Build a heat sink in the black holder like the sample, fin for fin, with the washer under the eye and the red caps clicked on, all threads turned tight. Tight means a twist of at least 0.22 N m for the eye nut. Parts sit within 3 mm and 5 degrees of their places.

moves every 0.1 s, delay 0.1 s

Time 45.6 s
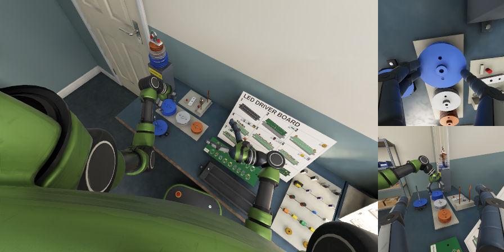C562 R533655328437500578578500563126t500425646i512574647m488574647e549652216 L465692391500600500577500563078t500548645i512452646m488453646e451649294

L490442470
L487443462500499501500
L484448454
L482453448
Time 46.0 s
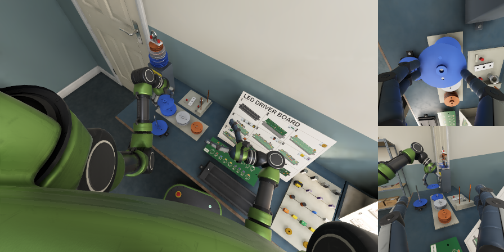C562 R533655328437500578578500563126t500425646i512574647m488574647e549652216 L463674385500600501577500564078t500548645i512452646m488453646e450650292

L481465443
L480479440499499500500
L482495445
L485508456499499501500
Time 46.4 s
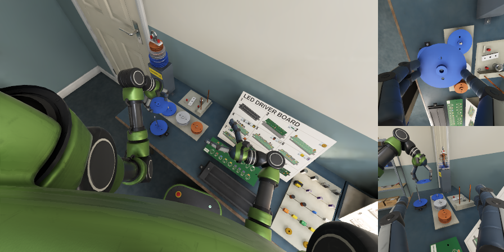C562 R533655328437500578578500563126t500425646i512574647m488574647e549652216 L457662369500600501577500564078t500548645i512452646m488453646e449652283

L491512471
L495510484
hold
hold
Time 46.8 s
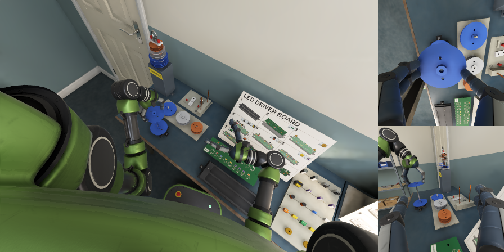C562 R533655328437500578578500563126t500425646i512574647m488574647e549652216 L454665358499600501576500565078t500548645i512452646m488453646e450653273

hold
hold
L500501499
L500503500500500499500
L500507500
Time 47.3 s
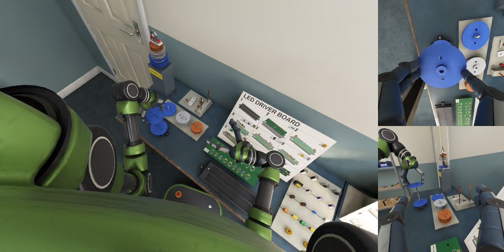C562 R533655328437500578578500563126t500425646i512574647m488574647e549652216 L453665357499600500576501565078t500548645i512452646m488453646e450653272

L500510499
L500517499
L500521499
L500518499
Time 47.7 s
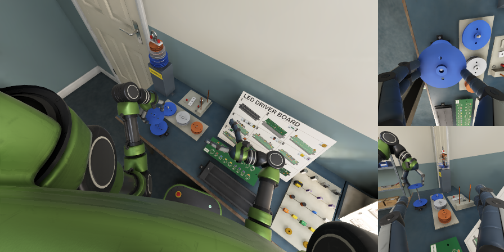C562 R533655328437500578578500563126t500425646i512574647m488574647e549652216 L454668357500600500576500565078t500548645i512452646m488453646e450653271

L500512499
hold
hold
hold
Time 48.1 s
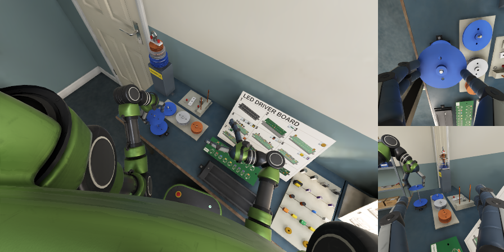C562 R533655329437500578578500563126t500425646i512574647m488574647e549652217 L453671359499600501576500565078t500547645i512452646m488452646e450653270

L499501499
L499495498
L499501498
L500506499
L500510498
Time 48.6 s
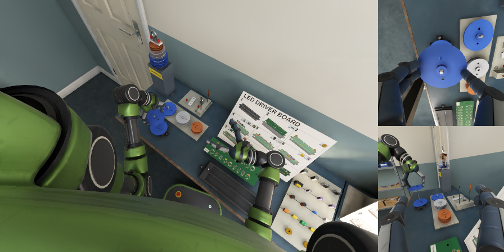C563 R533655328437500578578500563126t500425646i512574647m488574647e549652216 L453671357499600500576500565078t500547645i512453646m488453646e451653269

hold
hold
hold
hold
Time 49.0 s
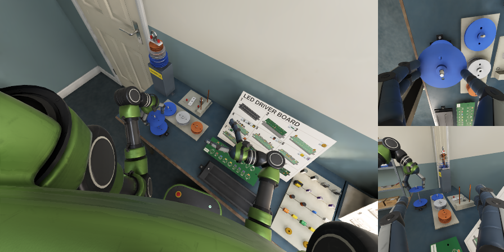C562 R533655328437500578578500563126t500425646i512574647m488574647e549652216 L453673357500600500576500565078t500548645i512453646m488453646e451653268

hold
L500513499
L500528499
L500543499
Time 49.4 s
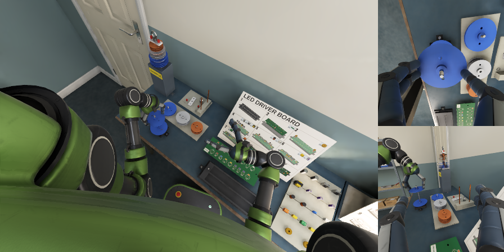C562 R533655328437500578578500563126t500425646i512574647m488574647e549652216 L453675357500600500576500565078t500548645i512453646m488453646e451653268

L500549499
L500544499
L500534499
L500520499
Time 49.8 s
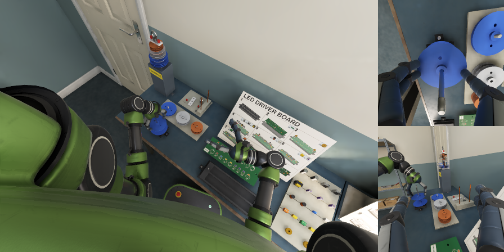C562 R533655328437500578578500563126t500425646i512574647m488574647e549652216 L453689357500600500576500565078t500547645i512453646m488453646e451653263

L500510499
hold
hold
hold
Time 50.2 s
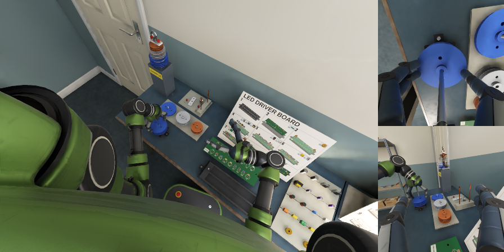C562 R533655328437500578578500563126t500425646i512574647m488574647e549652216 L453693358500600500576500565078t500547645i512453646m488453646e451653262

hold
Lt500493500i500506500m500505500
Lt500499501i500501501m500501501
Lt500505500i500495500m500495500
Lt500508500i500494500m500493500
Li500494500
hold
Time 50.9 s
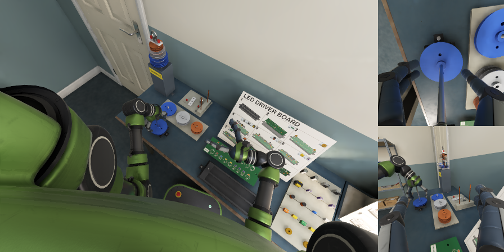C562 R533655328437500578578500563126t500425646i512574647m488574647e549652216 L453693358500600500576500565085t500551646i512449647m488449647e451653262

Lm500499500
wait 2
L500499499
L498494503
L495486511
L493481525
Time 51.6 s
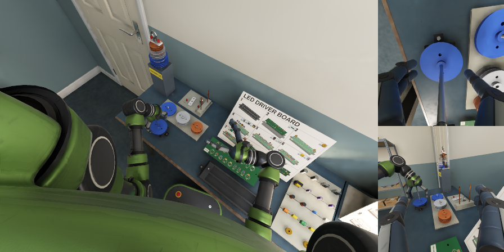C562 R533655328437500578578500563126t500425646i512574647m488574647e549652216 L453692358500600500576500565092t500555645i512446647m488446647e451653262

L494481542
L503489554
L517499559500501500500
L529509559
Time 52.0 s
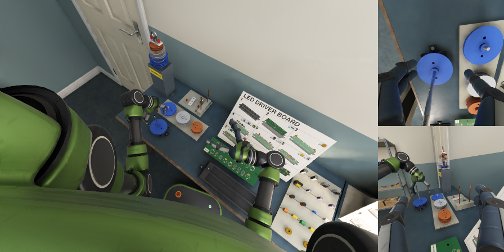C562 R533655328437500578578500563126t500425646i512574647m488574647e549652216 L452687368500600500576500565092t500555645i512446647m488446647e450653274

L536514556
L534518548
L527521536501501499500
L517519522
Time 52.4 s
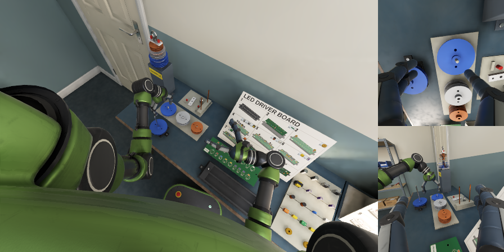C562 R533655328437500578578500563126t500425646i512574647m488574647e549652216 L461691386499600499577501564092t500555645i512446647m488446647e450651289

L509513511
hold
hold
hold
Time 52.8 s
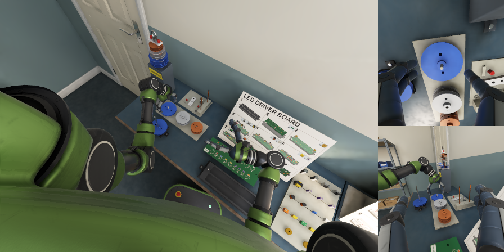C562 R533655328437500578578500563126t500425646i512574647m488574647e549652216 L465696391500600500577500564092t500555645i512446647m488446647e451649294

hold
L500508499
L500515499
L500519498
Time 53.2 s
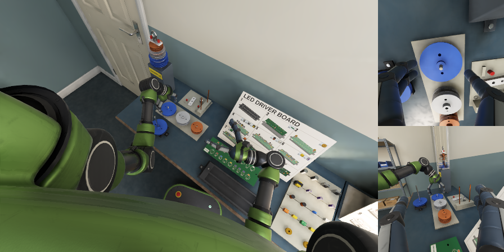C562 R533655328437500578578500563126t500425646i512574647m488574647e549652216 L465697392500600500577500563092t500555645i512446647m488446647e451649294

L500516499
L500511499
hold
hold
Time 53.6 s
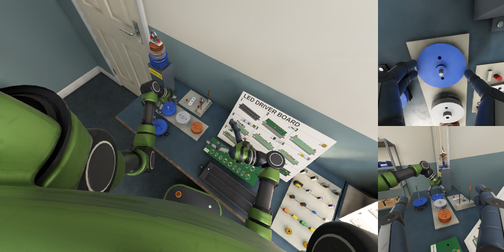C562 R533655328437500578578500563126t500425646i512574647m488574647e549652216 L465702392500600500577500564092t500555645i512446647m488446647e451649294

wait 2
Lt500497500i500502500m500502500
Lt500493500i500505500m500505500
hold
Lt500493500i500505500m500506500
Lt500493500i500507500m500507500
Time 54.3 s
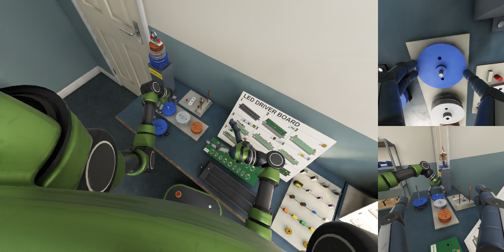C562 R533655328437500578578500563126t500425646i512574647m488574647e549652216 L465702392500600500577500564087t500552645i512447646m488448646e451649294

Lt500493500i500508500m500508500
Lt500492500i500509500m500509500
Lt500491500i500508500m500508500
hold
L500493498
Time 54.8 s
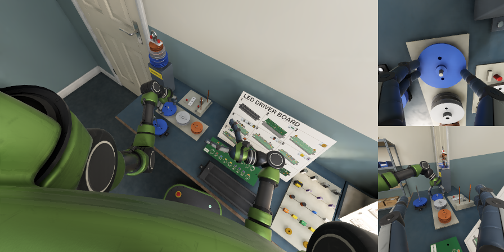C562 R533655328437500578578500563126t500425646i512574647m488574647e549652216 L465702392500600500577500564078t500547645i512452646m488452646e451649294

L500480498
L500464499
L500450499
L498442493
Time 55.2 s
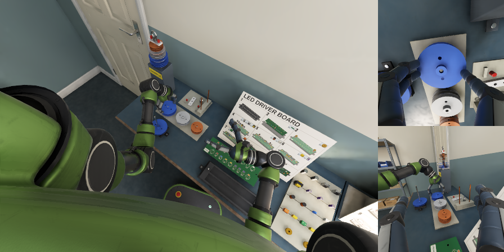C563 R533655328437500578578500563126t500425646i512574647m488574647e549652216 L465696391500600500577500563078t500547645i512452646m488452646e451649294

L495439484
L491439473
L487440464
L484444455499499501500
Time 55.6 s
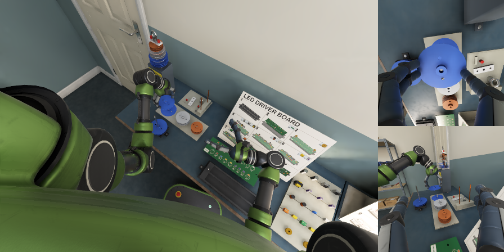C562 R533655328437500578578500563126t500425646i512574647m488574647e549652216 L464678387500600501577499563078t500547645i512452646m488452646e450649294

L482449448
L481462442
L479476438
L481493443
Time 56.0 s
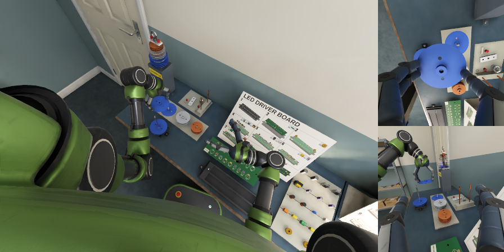C562 R533655328437500578578500563126t500425646i512574647m488574647e549652216 L458663372500600501577500564078t500547645i512452646m488452646e450651287

L484507455500500501500
L490512470
L495511483
hold
